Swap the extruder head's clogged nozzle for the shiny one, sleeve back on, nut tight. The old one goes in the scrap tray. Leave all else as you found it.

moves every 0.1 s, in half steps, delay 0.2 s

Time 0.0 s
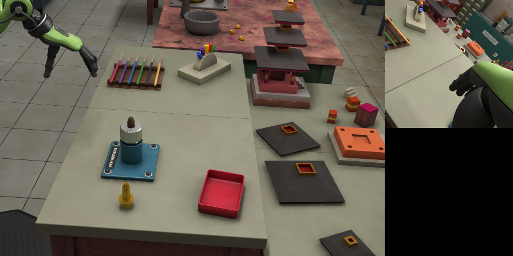C533 R426640529500600500594500533096t515488623i521606624m504606625r487607622e342621496

hold
B502500494
B508500480
B515499462
B521499447
R504502498 B524499440
B524499441
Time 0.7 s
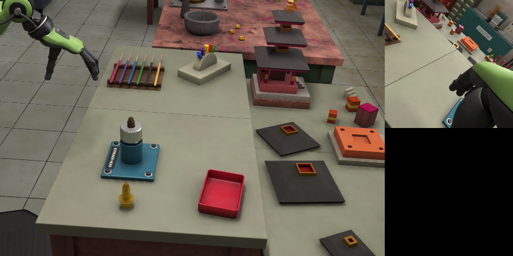C533 R431640520500600500598500521096t515488623i521606624m504606625r487607622e343621497

B520499448
B515499462
B508500481
R498498501
R500498503
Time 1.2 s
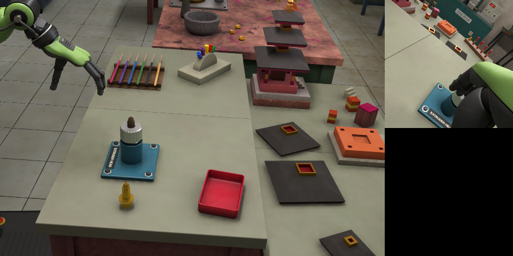C533 R436640508500600500600500507096t515488623i521606624m504606625r487607622e345621498

hold
hold
hold
R500502500
R500512500e500512500
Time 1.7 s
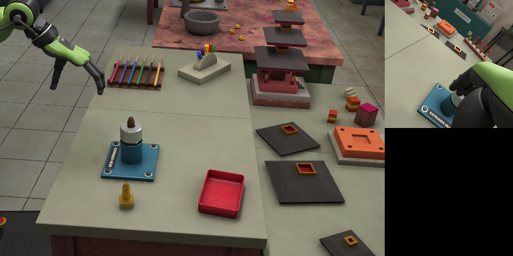C533 R436640509500600500600500508096t515488623i521606624m504606625r487607622e346621499

R500528500e500528500
R500542500e500540500
R500550500e496542501
R500552500e496542501
R500544500e498542501
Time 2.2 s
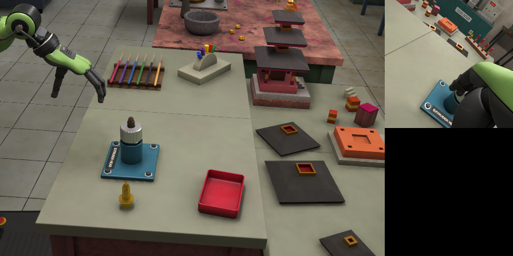C533 R436648509500600500600500508096t515488623i521606624m504606625r487607622e345628498

R500542500e500542500
R500538500e501542502
R500530500e506544501
R500514500e508530501
hold
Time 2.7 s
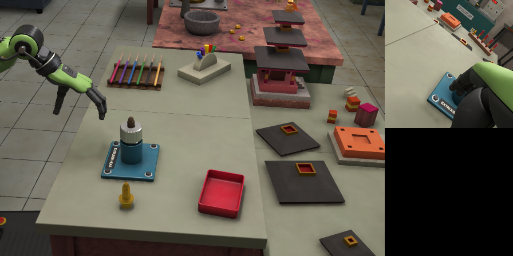C533 R436660509500600500600500507096t515488623i521606624m504606625r487607622e345640498

hold
hold
hold
hold
Rr500499500
Ri501500500m501500500r500482501
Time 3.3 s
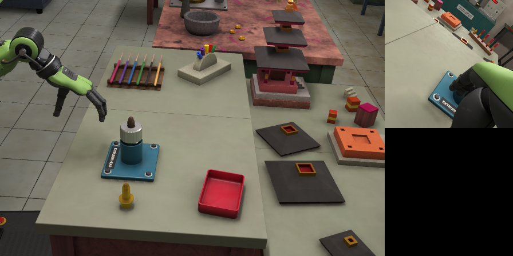C533 R436660509500600500600500507096t515488623i521606624m504606625r487607622e346641499

Ri502500500r501452490
Rm502500500r502437461
Ri502500500r502454449
Rr502480460
Rr501497479
Rr500500492
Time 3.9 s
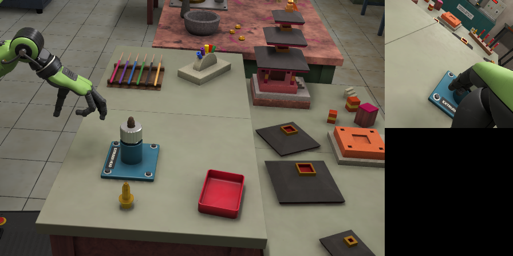C533 R436660509500600500600500507096t515488623i523605624m506606625r489541580e346641499

R501498502t500503501i500494501m500497500r500500495
R510488497500502497500t500511501i500485501m500488500
R517484496501504494500t500511501i500486501
R512490496t500512500i500490500m500488500r500500499
Rt500504500m500495500
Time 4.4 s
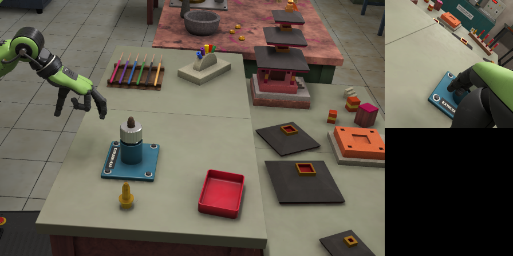C533 R438658508502600501600498506083t515497625i524592626m506597625r490540567e348642498

Rt500505500m500495500
Rt500509501i500496500m500496500r500500499
Rt500503500i500500499m500498500r500500501
R511494495499502498500t500509500i500496500m500495500r500500499
R525486490499504496500t500498500i500502500m501500500r500500501
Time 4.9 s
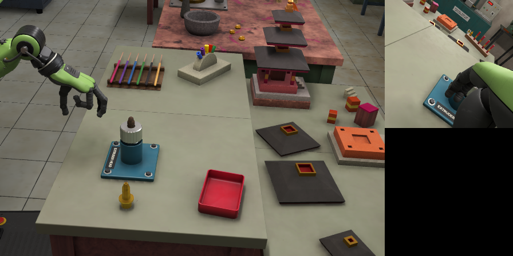C533 R438657508502600501600498506067t515506625i524587626m506589625r490540566e348642497

R543478484500508493500
R557472477499510488500t500495500m500502500
R567464470500512486500
R567458467501514484500
R563456468501514484500
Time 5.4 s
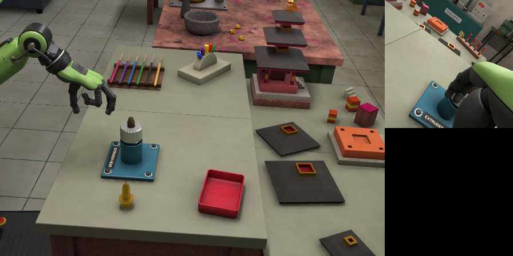C533 R449652504509600500600491500068t515505625i524588625m506589625r490540567e360644490

R554460472501512487500
R538468478500508490500
R526478484500506493500
R513490491
R503496498
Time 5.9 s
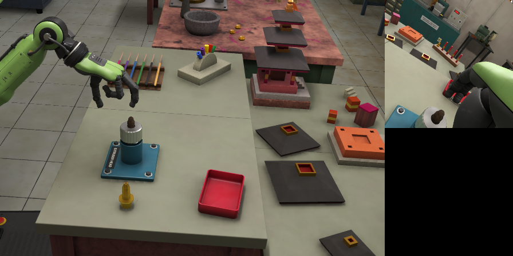C533 R463642497520598499597480489069t515504625i524588625m506589625r490540567e373643482

hold
hold
R509506499504504502500
R519516496506510505500
R529530496511514512500
R532542497515518514500
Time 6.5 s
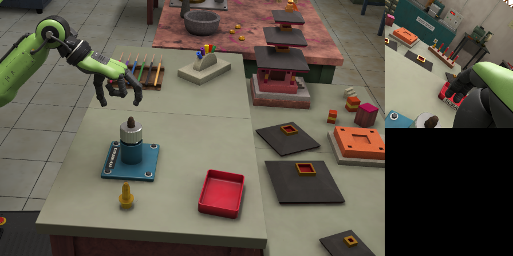C533 R465642496520598500597480486069t515504625i524588625m506589625r490540567e376643482

R527552496516522516500
R517556496516520516500
R507550495512516514500
R500540497507510510500t500503500i500497500m500496500
R500528500503504505500t500504500
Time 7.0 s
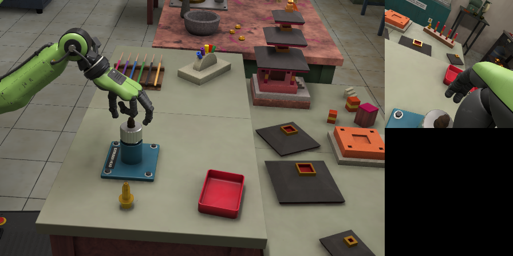C533 R471656495507599512594498466069t515504625i524588625m506589625r490540567e381643484

R500522500t500501500i500499500m501500500
Rt500510500i500495500m500495499r500500498
R499504498t500501500i500499500m500499500r500500499
Rt500509499i500495500m500494499r500500499
R500500500t500497500i500501500m500502501r500500501
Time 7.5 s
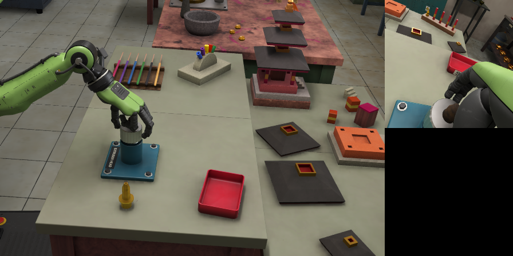C533 R471661495505599513594500465058t515511625i524584625m506584625r490540565e379643484

Rt500502500i500496500m500496500
R498500501t500498500i500495500m500495501
Ri500495500m500495500
Ri500495500m500495500
Rt500505500i500498500m500498499
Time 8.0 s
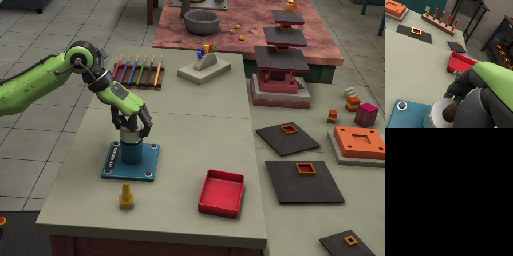C533 R471661495505599513594500465054t515510625i524580626m506579626r490540566e379643484

Rt501516498i499493499m500493498r500500498
Rt502528495i499488498m500488496r500500497
R498500501497496500500t502534492i498483497m499484495
R500500503494490502500m499484495r500500497
R501500504488484504500t502534491i498480496m499481495r500500497
R501500504486478505500m500481495
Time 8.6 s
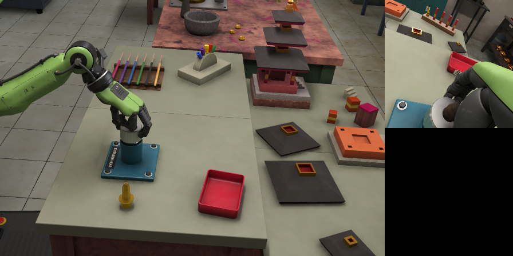C533 R471661495505599512594500467049t515515624i524578625m506578625r490540563e379643485

R501500504483476504500r500500497
R501500504482474503500
R501500504482472503500r500501497
R498500504481472501500
R498500504481470501500
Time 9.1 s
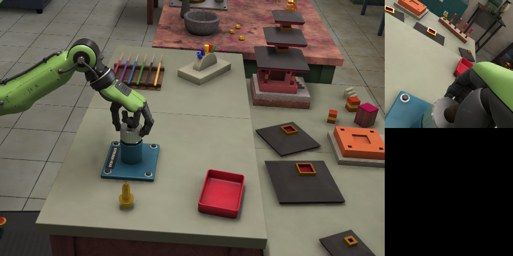C533 R471661496500600498599500487048t515515624i523578625m506578626r490540559e381643487

R498500504481472501500r500501498
R498502504483474500500
R498502504484478499500
R498500501489484498500
R498500501492490499500
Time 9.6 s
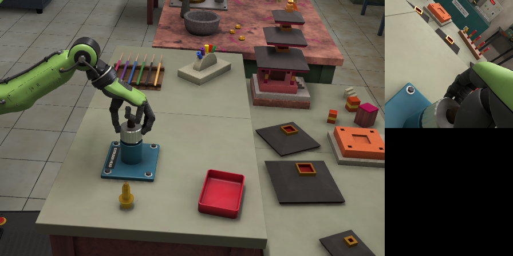C533 R471661496503598482599500513048t514515624i523578625m506578626r490542556e381644489

hold
R499500498498498501500
hold
Rt505535491r500501500
Rt504527495i499486498m500486496
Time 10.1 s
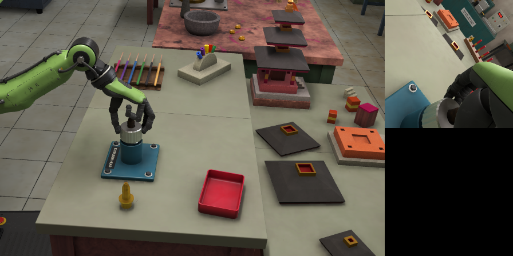C533 R471661496505597478598500520049t514514624i523578625m506578626r490543556e380644490

R499502498t501509499i500495500m500495499
Rt500499500i500501500m500501500r500499500
Rt500498500i500502500m500502500
R499502498t500497500i500503500m500503500
Rt500496500i500504500m500504500
R502498496500502500500t501490500i500512500m500511499r500499504
R515498487502508499500t502493500i500509500m500508499r500499505
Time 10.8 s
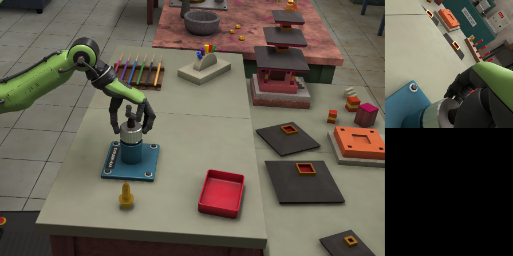C533 R471661496504597478598500520056t513510624i523581625m506581626r490542556e380644490

R530498476504516499500t502496500i500505500r500500507
R535500470506520501500t501500500r500499506
R538500471506520501500m501500500
R548498478507518500500t500504500r500499503
R560498492509516499500t502507501
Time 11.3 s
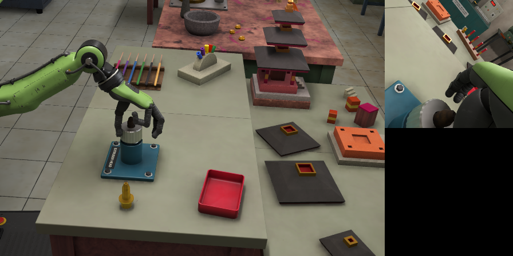C533 R477661490501598481600500506075t514499624i523589625m506589625r490540565e387642485

R557498518510508500500t505508501
R543498543510500500500t510508501
R514498558510494500500t513504501
R486500559510494500500t513498501
R460500543512498499500t509495500
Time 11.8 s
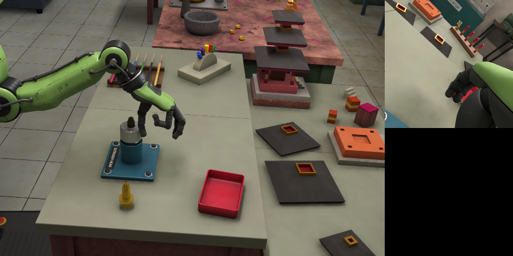C533 R489661497500599489600501503062t513513624i523589625m507589625r490540566e398640491

R445502519510506497500t504494500
R443502489510520497500t500494500
R451500461510530500500t497495500
R467500443506532501500t494495500
R487500433502530499500t492498500
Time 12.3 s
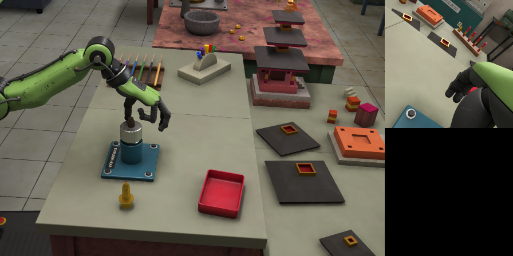C533 R476661498500600500599500488071t524503624i523589625m507589625r490540566e386643490

R515500435500528500500t491502500
R540500445500522500500t492506500
R559500476500508500500t495509500
R563498507500496500500t500509501
R554498538500484500500t505508501
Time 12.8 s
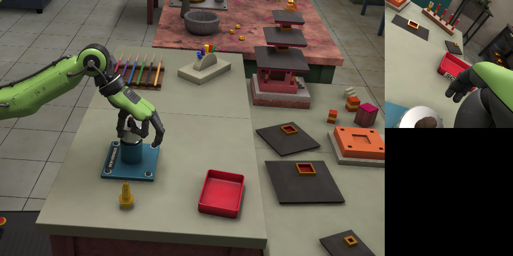C533 R481661485500600500596500471074t508500623i523589625m507589625r490540566e390640480

R534498559499476498500t510505501
R507500569500474500500t512499501
R479502564500476500500t512494501
R454502542500482500500t509490501
R441502517t505490500
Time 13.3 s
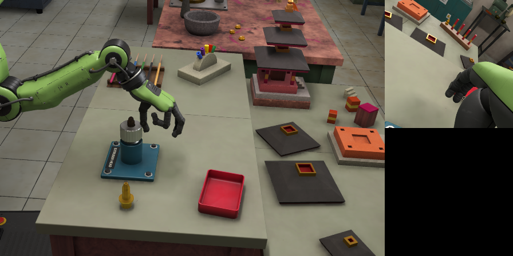C533 R487660500500600500599500490061t516513624i523589625m507589625r490540566e396641492

R444500486500506500500t500490500
R454500459500516500500t497492499
R476500441500524500500t494494499
R500500434500528500500t493499499
R526500443500524500500t492502500
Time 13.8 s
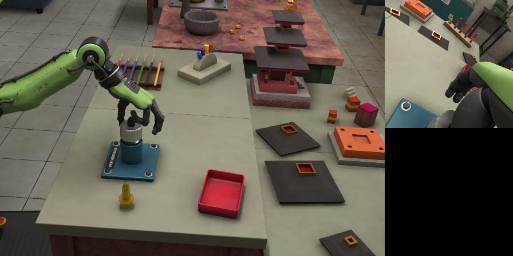C533 R474660493500600500598500480076t521498624i523589625m507589625r490540566e385643486

R548500457499516498500t493506500
R562498488499504498500t498507500
R563498519500492500500t503507501
R547498550500480500500t507505501
R525498566500474500500t512502502
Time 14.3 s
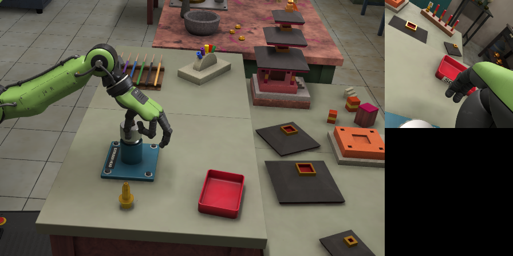C533 R485660487500600500596500474069t504505623i523589625m507589625r490540566e394640483

R493500569500474500500t514496501
R466502559500478500500t512492501
R446502531t507491500
R441500503t502491500
R449500473499510498500
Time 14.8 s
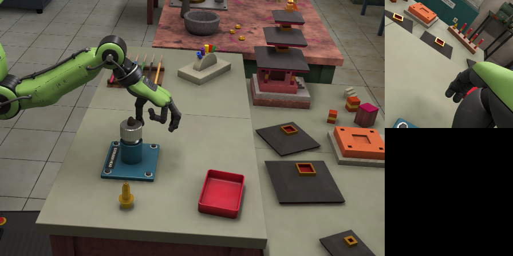C533 R481660502500600500600500493067t522508625i523589625m507589625r490540566e393642493

R462500456500518500500t496494499
R481500467500514500500t494497499
Rt493500500
R502502499t494502500
Rt494504500
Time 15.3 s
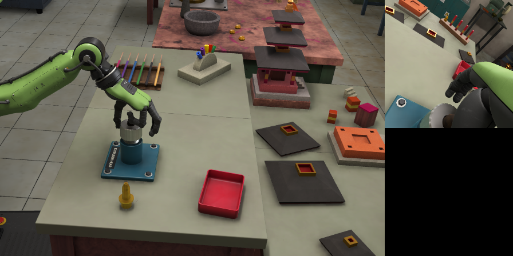C533 R474660495500600500599500483075t519500624i523589625m507589625r490540566e385643486

Rt495505500
Rt496506500
R502500499
Rt497507500
hold
